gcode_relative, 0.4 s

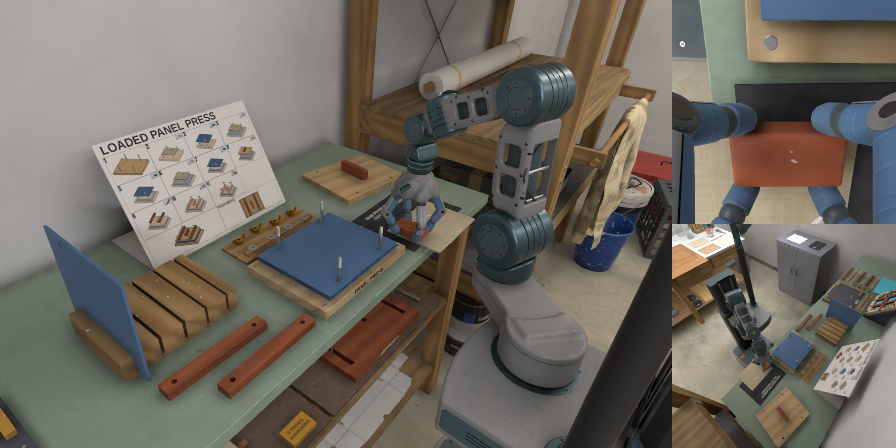R 451 -190 35, 0 0 -100, 73 -68 0, 62, tips 0 -40 156, 40 0 157, 0 41 157, -41 0 157. Base. Camera -32 687 666, 54 -65 -54, -76 -65 2

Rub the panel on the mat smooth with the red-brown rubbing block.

G91 G1 X0.9 Y-4.0 Z0.0 A0.0 B0.0 C0.0 S46.8
